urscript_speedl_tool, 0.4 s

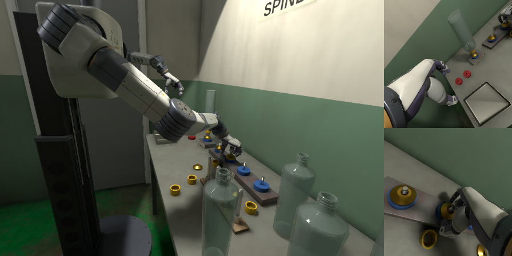R 211 395 793, 2 100 2, 99 -2 15, 34, tips 16 14 110, 15 80 111, 6 45 62, -10 42 56, -22 42 51. L -116 134 1163, 0 100 0, -99 0 -15, 70, tips 15 -4 124, 23 -89 125, 7 -90 125, -10 -40 66, -21 -39 59. Base. Camera 1166, 1 30 95, 100 -4 0

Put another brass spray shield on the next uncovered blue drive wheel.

speedl(in_tool([0.001, 0.001, -0.093, 0.00, -0.01, 0.00]), a=5) # right
rq_move(123) # right
set_thumb([0.003, -0.016, 0.021]) # right
set_index([-0.001, 0.015, 0.018]) # right
set_middle([0.000, -0.002, 0.022]) # right
set_ring([0.002, -0.003, 0.013]) # right
set_little([0.002, -0.004, 0.015]) # right
speedl(in_tool([0.000, 0.000, 0.000, 0.00, 0.00, 0.00]), a=5) # left
rq_move(68) # left
set_thumb([0.000, 0.000, 0.000]) # left
set_index([0.000, 0.000, 0.000]) # left
set_middle([0.000, 0.000, 0.000]) # left
set_ring([0.000, 0.000, 0.000]) # left
set_little([0.000, 0.000, 0.000]) # left
set_base([0.000, 0.000, 0.000])
